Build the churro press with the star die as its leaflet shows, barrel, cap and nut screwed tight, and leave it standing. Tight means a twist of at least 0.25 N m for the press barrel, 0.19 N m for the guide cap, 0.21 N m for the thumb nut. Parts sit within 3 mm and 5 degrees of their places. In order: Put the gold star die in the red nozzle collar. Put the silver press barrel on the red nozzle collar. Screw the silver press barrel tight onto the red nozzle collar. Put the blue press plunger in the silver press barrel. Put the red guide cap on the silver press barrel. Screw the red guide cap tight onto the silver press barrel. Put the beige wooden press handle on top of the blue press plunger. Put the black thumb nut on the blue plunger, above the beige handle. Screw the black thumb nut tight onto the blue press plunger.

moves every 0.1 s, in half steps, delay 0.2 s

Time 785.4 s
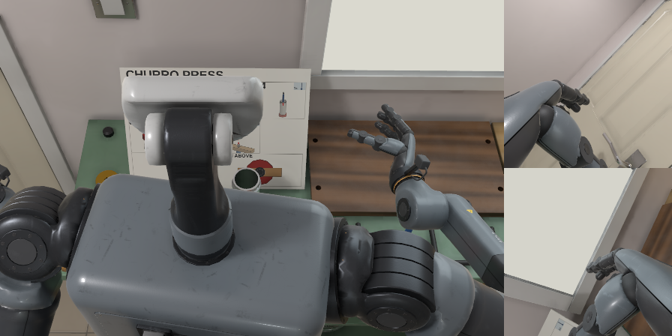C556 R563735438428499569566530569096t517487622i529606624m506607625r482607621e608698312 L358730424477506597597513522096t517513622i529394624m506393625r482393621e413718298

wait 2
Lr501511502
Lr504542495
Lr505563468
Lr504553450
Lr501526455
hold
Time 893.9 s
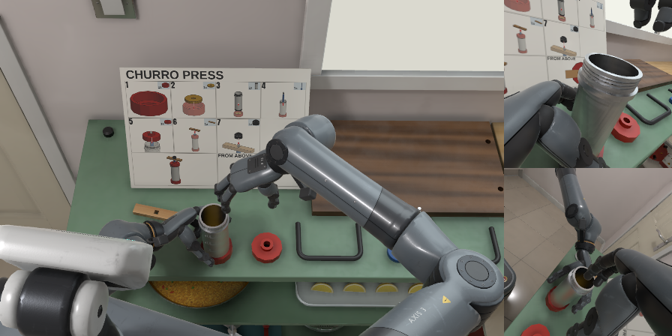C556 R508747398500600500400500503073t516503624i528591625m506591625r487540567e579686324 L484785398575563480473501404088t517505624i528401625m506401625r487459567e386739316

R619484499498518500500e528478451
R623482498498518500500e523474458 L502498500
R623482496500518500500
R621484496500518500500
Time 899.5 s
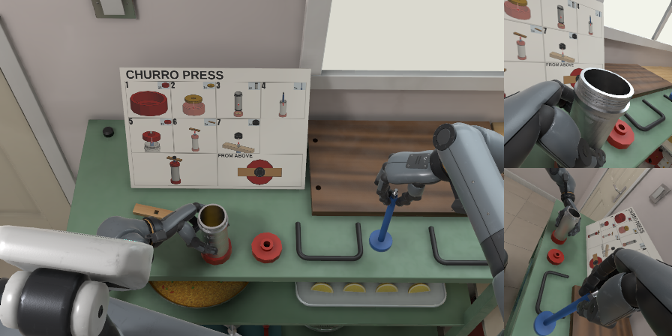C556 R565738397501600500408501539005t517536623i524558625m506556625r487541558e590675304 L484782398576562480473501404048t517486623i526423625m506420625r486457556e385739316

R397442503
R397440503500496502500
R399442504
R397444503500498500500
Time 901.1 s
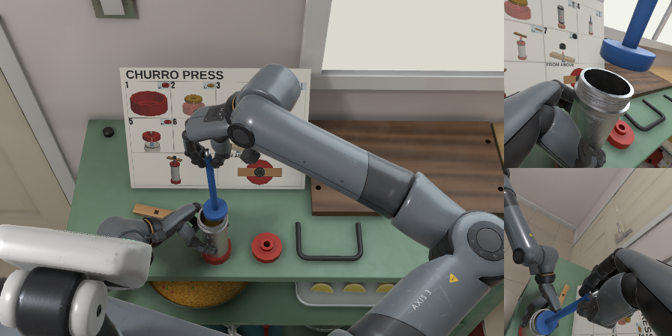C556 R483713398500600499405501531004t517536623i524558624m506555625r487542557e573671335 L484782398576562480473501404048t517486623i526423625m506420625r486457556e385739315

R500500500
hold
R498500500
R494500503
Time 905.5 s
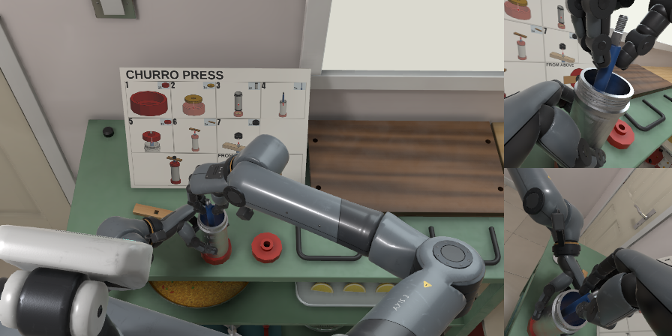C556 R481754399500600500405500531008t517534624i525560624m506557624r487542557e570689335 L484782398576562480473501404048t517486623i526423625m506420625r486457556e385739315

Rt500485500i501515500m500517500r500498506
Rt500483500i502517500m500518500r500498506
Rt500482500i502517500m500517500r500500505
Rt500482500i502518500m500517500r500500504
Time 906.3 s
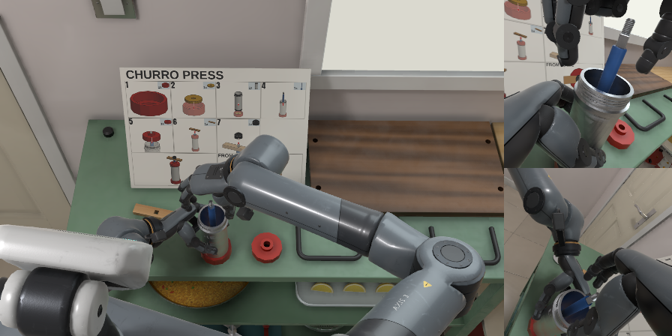C556 R481754399500600500405500531078t517499624i528595625m506594625r487540566e570689335 L484782398576562480473501404048t517486623i526423625m506420625r486457556e385739315

hold
Ri500501500
hold
R500498500
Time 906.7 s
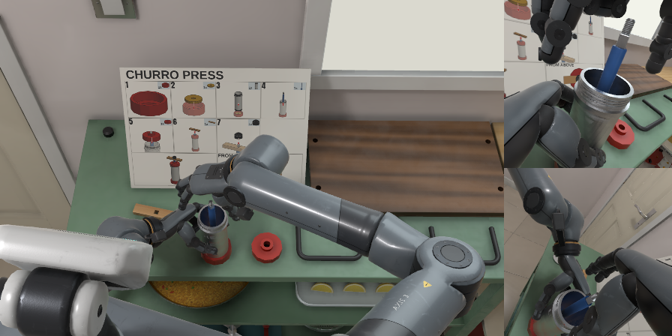C556 R481754399500600500405500531094t517492623i529602625m506602625r487540566e570689335 L484782398576562480473501404048t517486623i526423625m506420625r486457556e385739315

R500496500
R500478500
R500456500
R500438500
R505432503 Lt502475495i499512498m499514497
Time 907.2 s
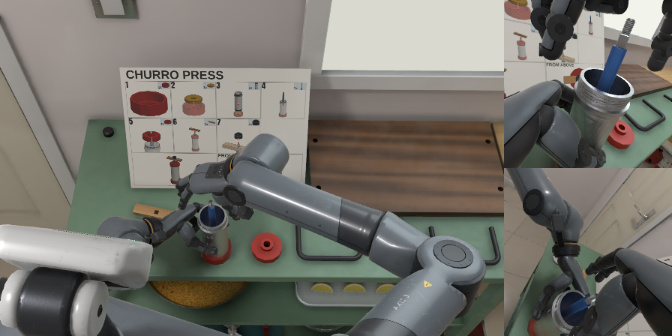C556 R481751399500600500405500531094t517492623i529602625m506602625r487540566e571687335 L484782398576562480473501404048t517486623i526423625m506420625r486457556e385739315

R526474522500518500500
R554532546500540500500
R571572553500552500500
R575586549500556500500
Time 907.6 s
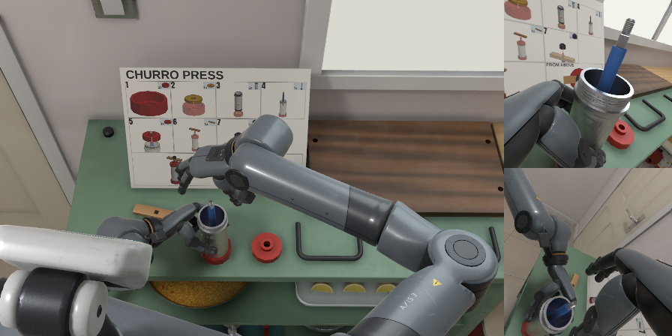C556 R485743402500600500409500540094t517492623i529602625m506602625r487540566e573685333 L484782398576561480473501404048t517486623i526423625m506420625r486457556e385739316

R569596527500558500500
R565604502502558500500
R556604473502558500500
R547600450502558500500
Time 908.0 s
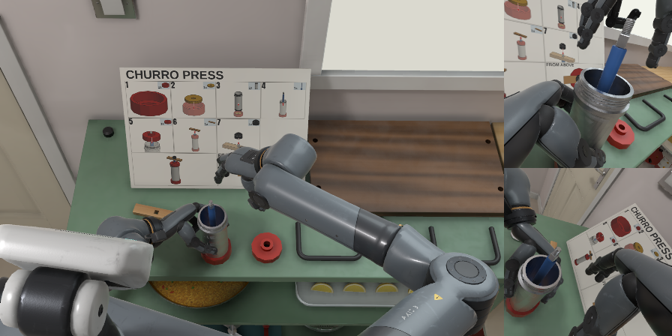C556 R500762411500600499433501574094t517492623i529602625m506602625r487540566e574697325 L484782398576562480473501404048t517486623i526423625m506420625r486457556e385739315

R534586448502546498500
R522570458502530498500
R512558476502516500500
R506552487
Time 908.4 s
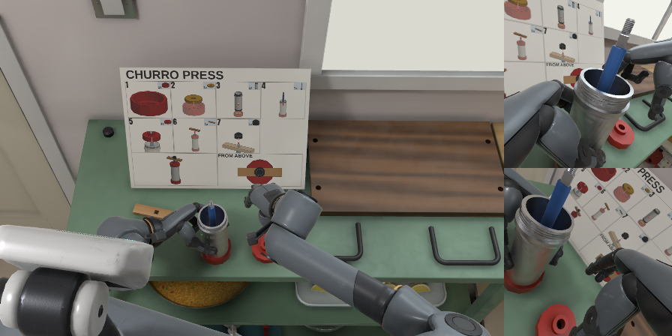C556 R510781402500600500465500594094t517492623i529602625m506602625r487540566e574712310 L484782398576562480473501404048t516486623i526423625m506420625r486457556e385739316

R501534494
R500514498
hold
hold
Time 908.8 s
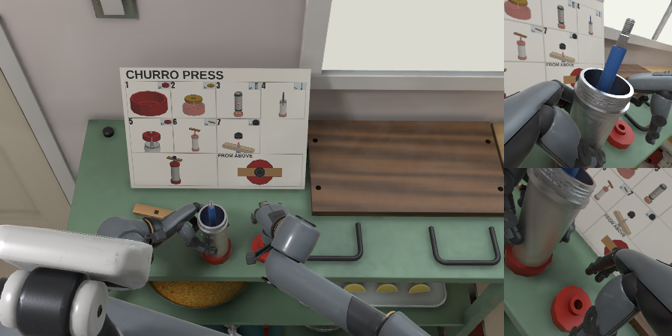C556 R511790399500600500469500595094t517492623i529602625m506602625r487540566e571716308 L484782398576562480473501404048t516486623i526423625m506420625r486457556e385739315

R500500498
hold
R498502498
R498506498
R498510498
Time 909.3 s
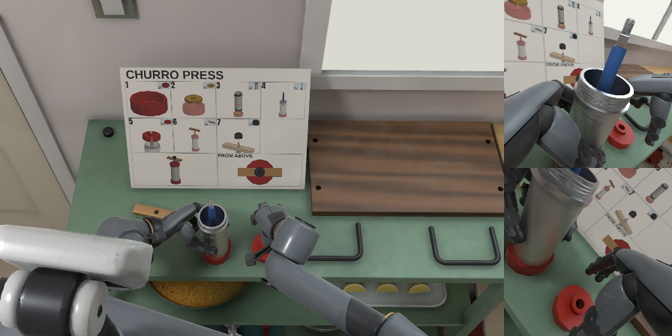C556 R511790399500600500469500595094t517492623i529602625m506602625r487540566e571716307 L484782398576562480473501404048t516486623i526423625m506420625r486457556e385739315

R500510500
R500510500
R500512500
R500512500
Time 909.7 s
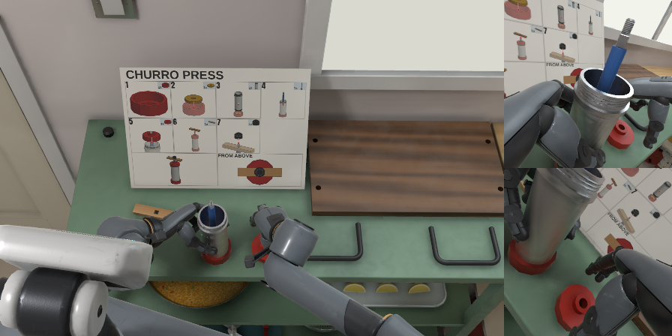C556 R510792399500600500469500595094t517492623i529602625m506602625r487540566e570718307 L484782398576562480473501404048t516486623i526423625m506420625r486457556e385739315

R500510500e499500504 Lt504475495m499514497
R500510500
R500510500
R500512500
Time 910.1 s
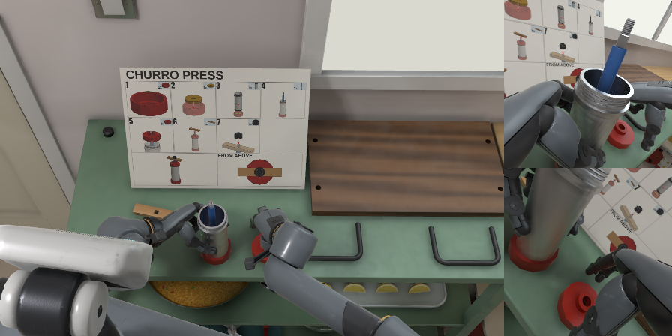C556 R510795399500600500469500595094t517492623i529602625m506602625r487540566e570718308 L484782398576562480473501404048t517486623i526423625m506420625r486457556e385739315

R500512500
R500512500
R500510500
R502510500
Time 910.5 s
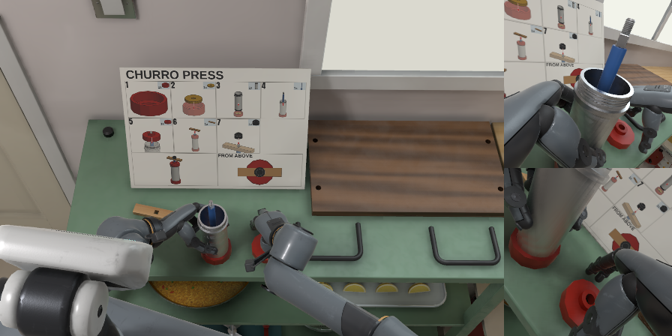C556 R510797399500600500469500595094t517492623i529602625m506602625r487540566e569719308 L484782398576562480473501404048t517486623i526423625m506420625r486457556e385739315

R500512498
R500500500
R500498498
hold
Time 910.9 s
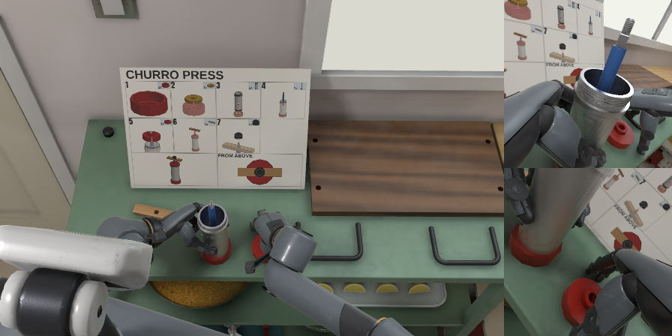C556 R510798399500600501469499595094t517492623i529602625m506602624r487540566e568720307 L484782398576562480473501404048t517486623i526423625m506420625r486457556e385739316

hold
hold
hold
R500496500t500505501i500497500m500497500
R500494500t500511501i499492500m500491500 Lt502475496i500512498m499514497
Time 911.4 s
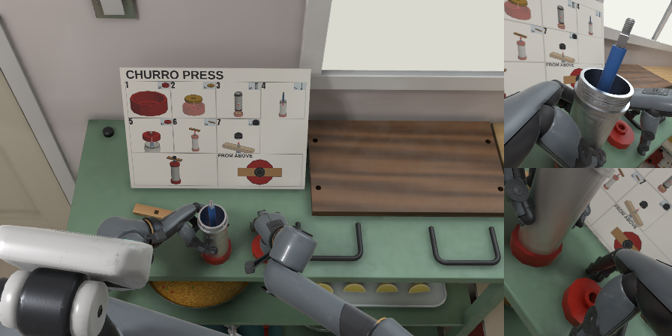C556 R510798399500600500469500595094t517492623i529602625m506602625r487540566e568720307 L484782398576562480473501404048t517486623i526423625m506420625r486457556e385739315

Rt500514500i499488500m500488500
Rt500511500i499489500m500488500
Rt500509500i499490500m500489500
Ri500497500m500496500
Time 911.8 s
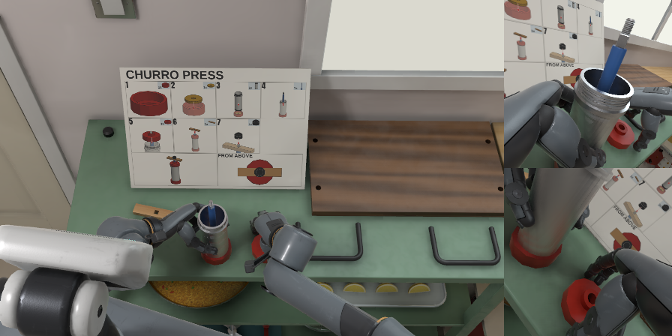C556 R510797399500600500469500595069t517505624i527590625m506591625r487540566e569719307 L484782398576562480473501404048t517486624i526423625m506420625r486457556e385739315

Rt500514500i500495500m500494500r500500498 Lt502473495i500513498m499515497
Rt501522498i499492500m500491499r500500497
Rt501522498i499490500m500490499
Rt502521498i499489500m500489498r500500497
Rt502521498m500488498r500500497
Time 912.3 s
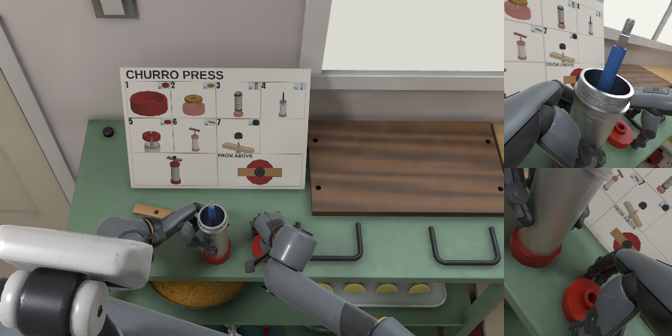C556 R510798399500600500469500595063t516508624i527587625m506588625r487540564e569719308 L484782398576562480473501404048t517486624i526424625m506420625r486457556e385739315

hold
R500494500r500500497
R500468502
R501440506500498500500
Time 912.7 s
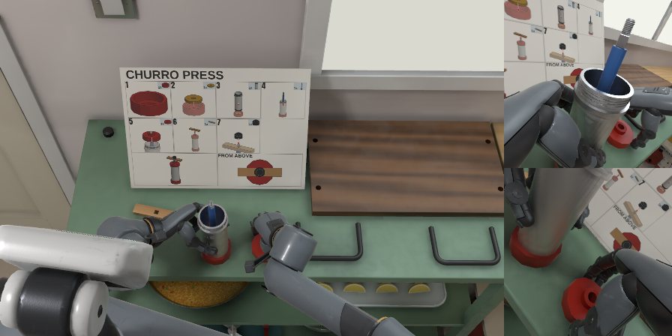C556 R510797399500600500469500595063t517508624i527587625m506587625r487540561e569719307 L484782398576562480474501404048t517486624i526424625m506420625r486457556e385739315

R498424512500480500500r500501498
R497420517500460500500
R496418523498446500500
R494414527498438500500r500501499
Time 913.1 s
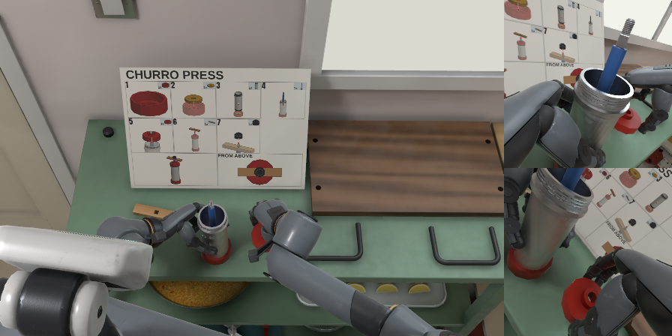C556 R510782401500600501455499589063t517508624i527587625m506587625r487541558e575709312 L484782398576562480474501404048t517486624i526424625m506420625r486457556e385739315

R495410529498436500500e513386567 Lt503474495i500512498m499514497
R497408529498436500500e498416553
R494404527498434500500r500501499e487440547
R490402526498434500500
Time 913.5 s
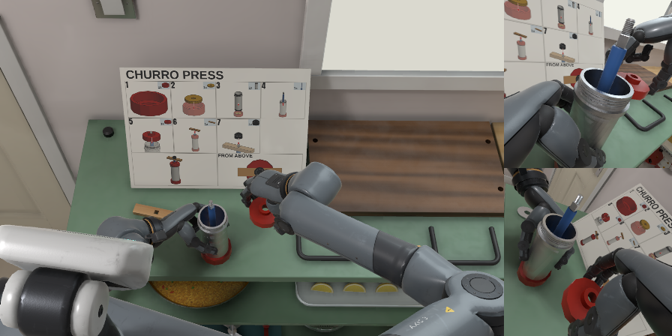C556 R510764407501600500420500560063t517508624i527587625m506587624r487542557e578687325 L484782398576562480474501404048t517486624i526424625m506420625r486457556e385740315

R485410523498434500500
R478418516498432502500
R468432501498432502500
R456446489498432500500
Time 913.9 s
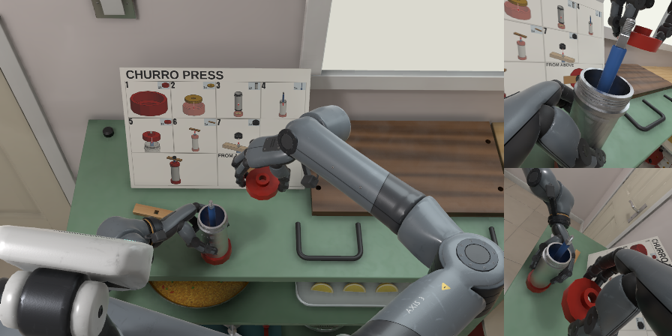C556 R507745411500600500401500514063t517508624i527587625m506587624r486542557e573681335 L484782398576562480473501404048t517486624i526424625m506420625r486457556e385740315

R441466475498434500500e451490547
R431482463500434500500
R430494459500434500500
R435502460498438500500
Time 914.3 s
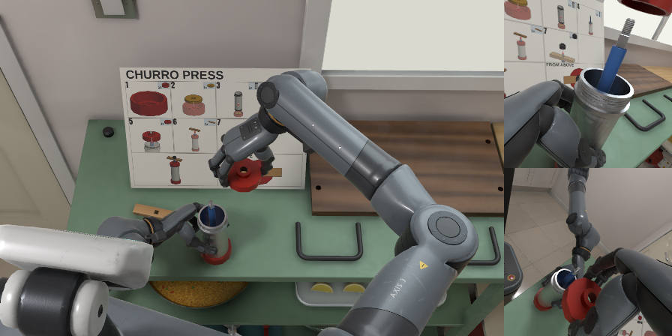C556 R495736406500600500407500464063t517508624i527587625m506587624r486542556e563679344 L484782398576562480473501404048t517486624i526424625m506420625r486457556e385739315

R446508466498454498500
R459516472500474498500
R477530482500488500500e487508506
R490540491
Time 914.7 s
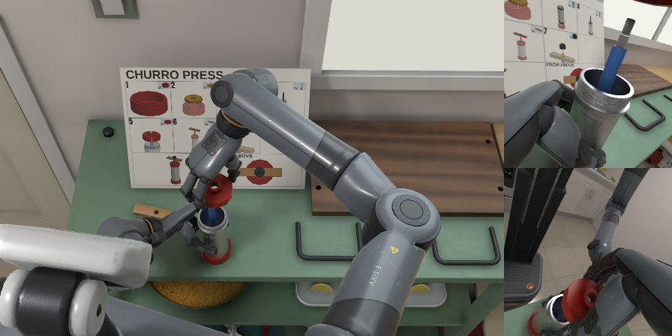C556 R483738399500600500425500434063t517508624i527587625m506587624r486542556e553681350 L484782398576562480473501404048t517486624i526424625m506420625r486457556e385739315

R498528500
hold
hold
R500500498
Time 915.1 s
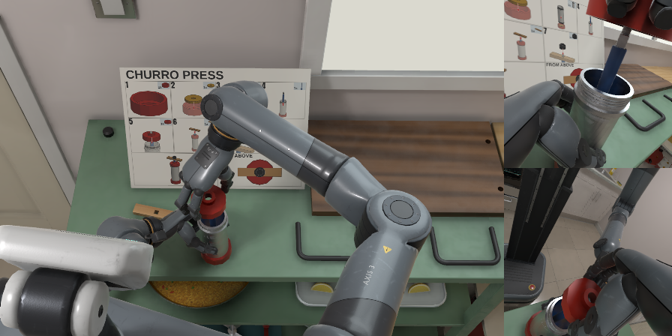C556 R482744398500600500426500433063t517508624i527587625m506587624r486542556e552683350 L484782398576562480473501404048t517486624i526424625m506420625r486457556e385740315

hold
R504500499
R506500501
R506504501
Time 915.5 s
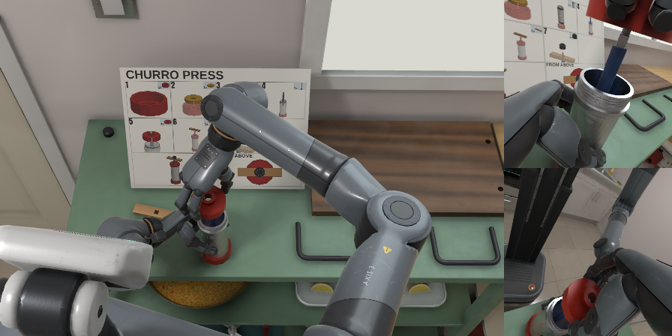C556 R482744398500600500426500433063t517508624i527587625m506587624r486542556e553683350 L484782398576562480473501404048t517486624i526424625m506420625r486457556e385740315

R502508500
R500510500
R500510500
R500510500
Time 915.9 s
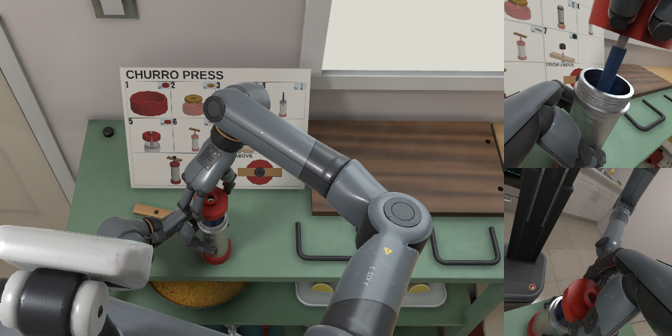C556 R483746398500600500426500433063t517508624i527587625m506587624r486542556e553684349 L484782398576562480473501404048t517486624i526424625m506420625r486457556e385740315

R500510500
R500510500
R500510500
R500510500
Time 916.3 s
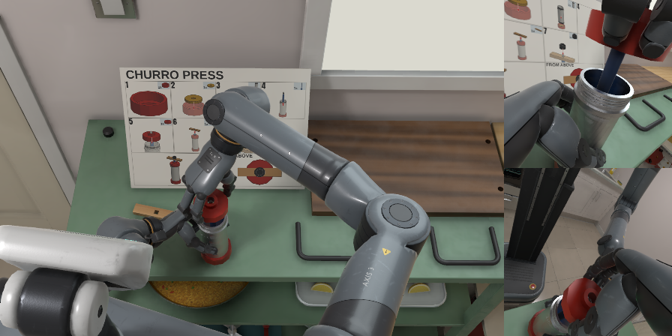C556 R483748398500600500426500433063t517508624i527587625m506587624r486542556e552685349 L484782398576562480473501404048t517486624i526424625m506420625r486457556e385740315

R500510500
R500510500
R500512500
R500512500
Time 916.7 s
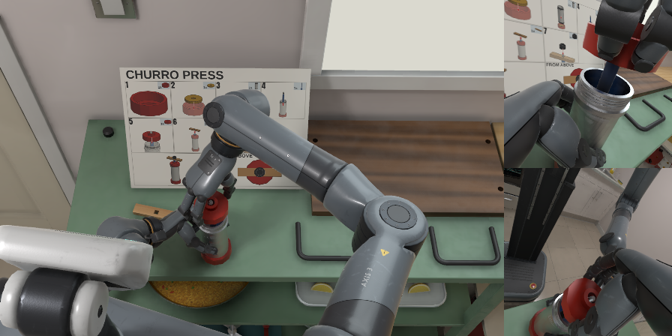C556 R483750398500600500426500433063t517508624i527587625m506587624r486542556e552686349 L484782398576562480473501404048t517486624i526424625m506420625r486457556e385740315

R500510500
R500510500
R500510498
R500510498
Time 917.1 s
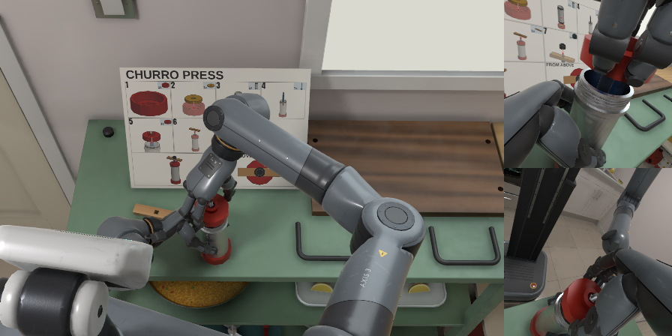C556 R483753398500600500426500433063t517508624i527587625m506587624r486542556e551688349 L484782398576562480473501404048t517486624i526424625m506420625r486457556e385740315

R500510500
R500510500
R500510500
R500510500
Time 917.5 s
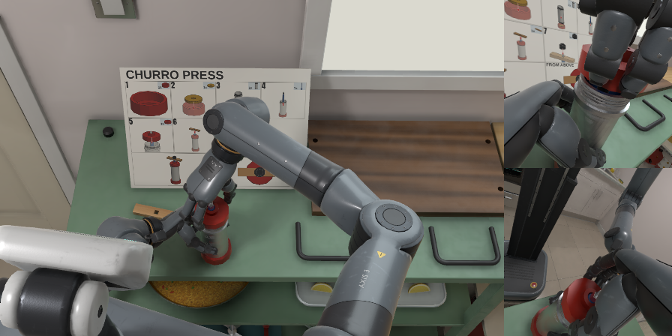C556 R483755398500600500426500433063t517508624i527587625m506587624r486542556e551689349 L484782398576562480473501404048t517486624i526424625m506420625r486457556e385740315

R500510500
R500510500
R500510500
hold
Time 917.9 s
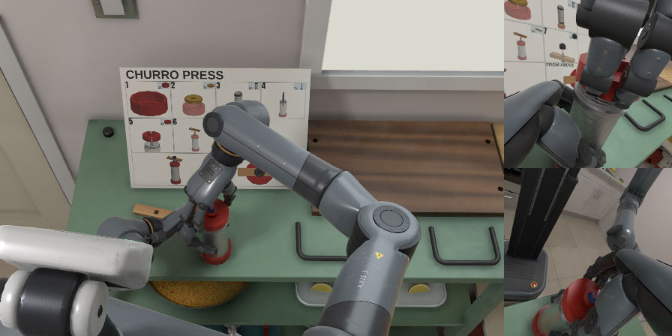C556 R483757398500600500426500433063t517508624i527587625m506587624r486542556e550690349 L484782398576562480473501404048t517486624i526424625m506420625r486457556e385740315

hold
R500500500
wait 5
R500502498500510500500
R500504498500526500500
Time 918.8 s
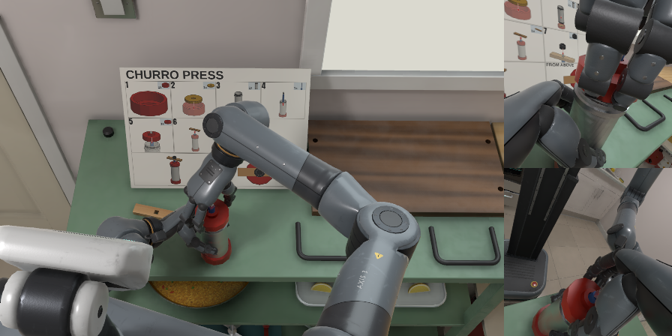C556 R483757398500600500426500433063t517508624i527587625m506587624r486542556e550690349 L484782398576562480473501404048t517486624i526424625m506420625r486457556e385740315

R502506500500556500500
R502506500500586500500
R502506500502600500500e574494447
R502506500502604500500
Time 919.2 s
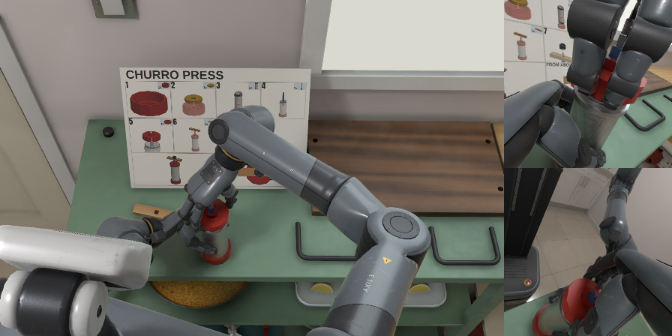C556 R483758398501600500409501458063t517508624i527587625m506587624r486542556e559691343 L484782398576562480473501404048t517486624i526424625m506420625r486457556e385740316

R502506500500598500500e554504447
R502508500500592502500e536536446 Lt502475496i500512498m499514497
R502506500502592502500e522556446
R502506500502590500500
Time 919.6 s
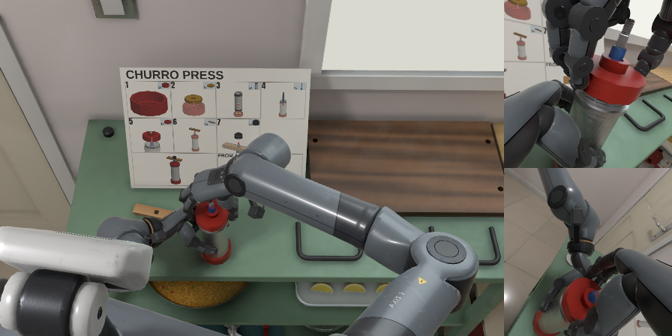C556 R482758398501600499405501531063t517508624i527587625m506587624r486542556e571692332 L484782398576561480473501404048t517486624i526423625m506420625r486457556e385739316

R502508500502592500500
R502508502502598500500
R502508502500604500500 Lt502475495i500512498m499514497
R502508502500604498500 Li500513498m499515497
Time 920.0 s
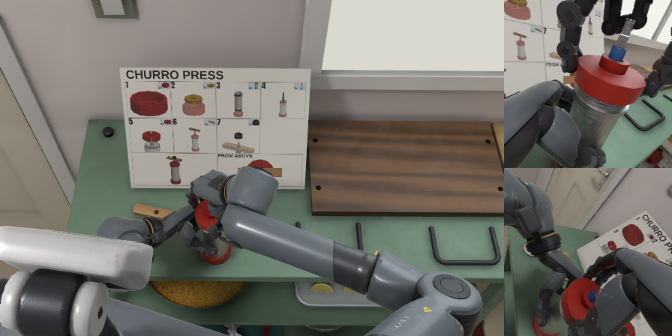C556 R482758398500600500445500584063t517508624i527587625m506587624r486542556e568708324 L485782398576562480473501404048t517486624i526423625m506420625r486457556e385739316

R502508502502604498500 Li500513498m499515497
R502508500502604498500e417544526 Lt503474495i500513498m499515497
R502506500500594498500e422526531 Li500513497m499515496
R502506500500572498500
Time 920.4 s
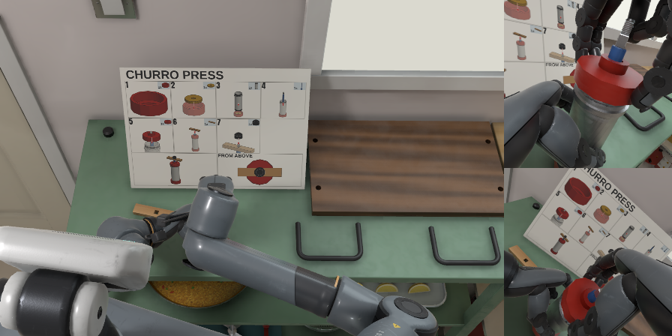C556 R482758398499600500519500598063t517508624i527587625m506587624r486542556e552721326 L485782398576562480473501404048t516486624i526423625m506420625r486457556e385740315

R504506499500546498500
R504506497499520496500
R504506497500506498500 Lt502473494i500513497m499515496
R504506499 Lt502472494i500514497m499516496
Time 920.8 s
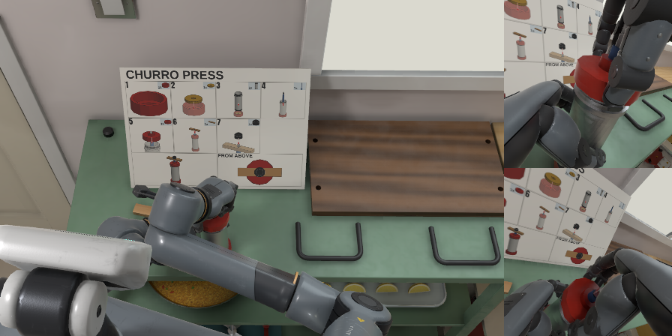C556 R482758398499600501561500580063t517508624i527587625m506587624r486542556e542724329 L485782398576562480473501404048t517486624i526424624m506420625r486457556e385740315

hold
Rt500512500i500494500m500494500
R506506499498500498500t500501500i500499500m500499500
R508506501498490498500t500499500i500501500m500501500 Li500513498m499515497
R506506501500472498500t500499500i500502500m500502500
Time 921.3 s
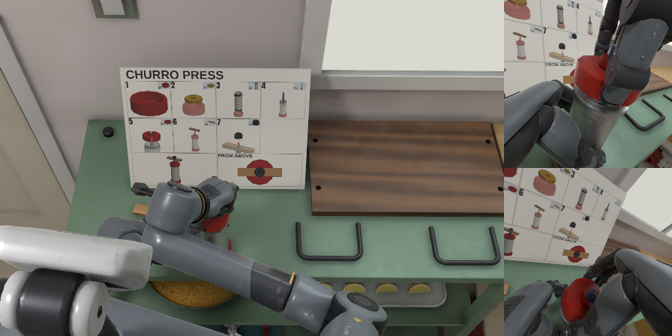C556 R482758398499600501561500579063t517507624i527587625m506587624r486542556e542724329 L485782398576562480473501404048t517486624i526424624m506420625r486457556e385740315

R504504499500450500500t499499500i500502500m500503500e555478491
R502502502500424500500t499498500i500503500m500503500
R502500502500406500500t499493500i501506500m500506500r500499503 Lt502473495i500513498m499515497
R500500500500400500500t499492500r500499505e582444483
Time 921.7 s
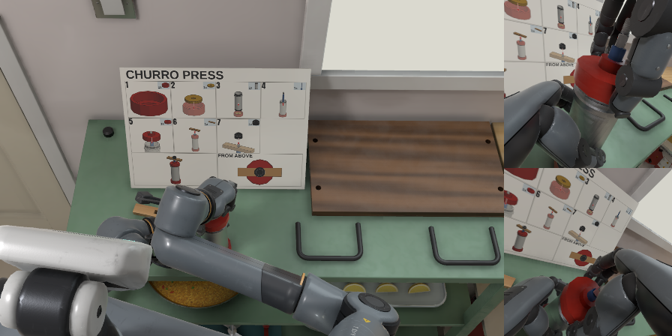C556 R482759398500600500537500593068t518505624i527589625m506589624r486542556e553720327 L484782398576562480473501404048t517486624i526424625m506420625r486457556e385740315

R500498500500398502500t500495500m500504500r500499505 Lt503474495i500513498m499515497
R500498500498398502500t500499500r500499506 Lt503475495i500512498m499514497
R500498502498400502500r500499505
R500498502500402502500t500501500r500499504 Lt502476496i500512498m499514497
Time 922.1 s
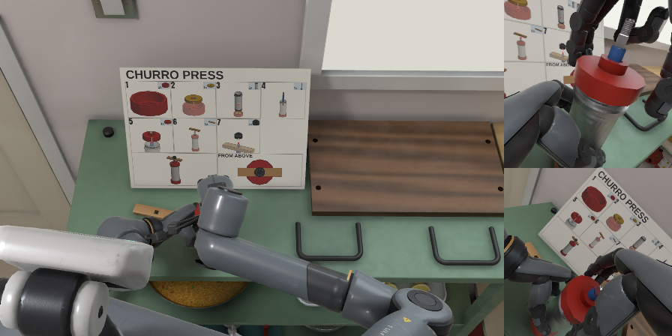C556 R483759398501600500464501593081t517497624i528595625m506594624r487541561e568707325 L484782398576562480473501404048t517486624i526424625m506420625r486457556e385739315

R500498502500408502500 Li500512498m499514497
R500496502498412502500r500500501 Li500512498m499514497
R500496502498414500500 Li500512498m499514497
R498498502498412500500 Lt503475495i500512498m499514497
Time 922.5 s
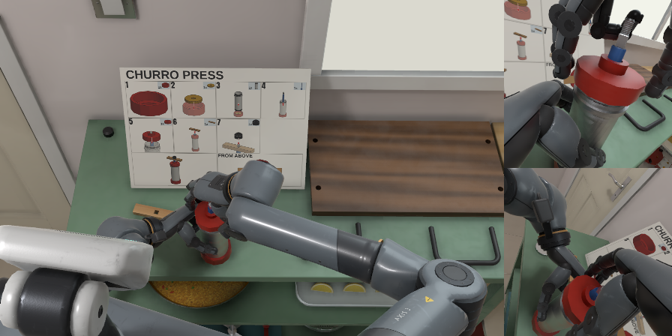C556 R483759398501600500412501547080t517498624i528595625m506595624r487540566e571690333 L484782398576562480473501404048t517486624i526424625m506420625r486457556e385739315

R496496501498408502500 Li500512498m499514497
R496496499498402502500 Li500512498m499514497
R498498498498400502500 Lt503474495i500513498m499515497
R498498498498400500500 Li500513498m499515497
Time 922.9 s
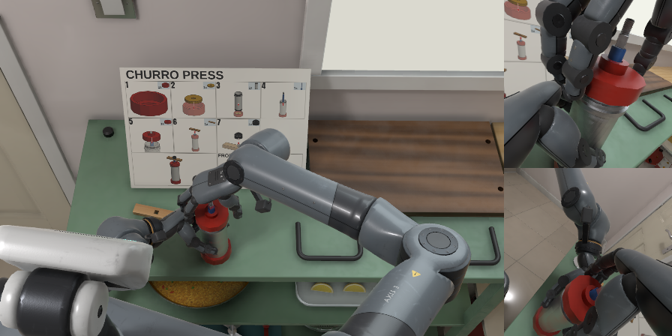C556 R483759398501600500402501481080t517498624i528595625m506595624r487540566e561689343 L484782398576562480473501404048t517486624i526424625m506420625r486457556e385739315

R498496500498400500500 Li500513498m499515497
R498498500498414500500e419488540 Lt502474495i500512498m499515497
R498498498500434498500 Li500512498m499514497
R500498498500460498500 Lt502475495i500512498m499514497
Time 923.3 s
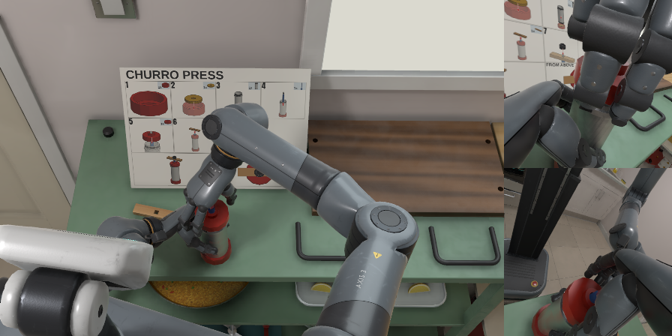C556 R482759398499600500440499420080t517498624i528595625m506595624r487540566e543689352 L484782398576562480474501404048t517486624i526424625m506420625r486457556e385739315

Li500512498m499514497
R502500500500498500500 Li500512498m499514497
Li500512498m499514497
Rt500501500i500499500m500498500 Li500512498m499514497
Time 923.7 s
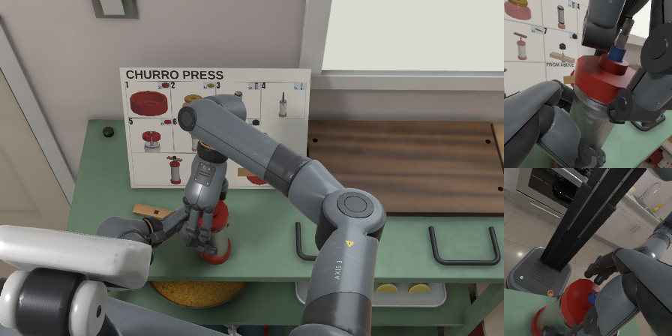C556 R482758398500600500461500408080t517498624i528595625m506595624r487540566e539688354 L484782398576562480473501404048t517486624i526424625m506420625r486457556e385740315

R498500502t500506500i499494500m500493500 Li500512498m499514497
R501500504500502500500t500511500i499489500m500489500 Li500512498m499514497
R500500502500504500500m500495500 Li500512498m499514497
R500500500500508500500t500503500i500496500m500495500 Li500512498m499514497
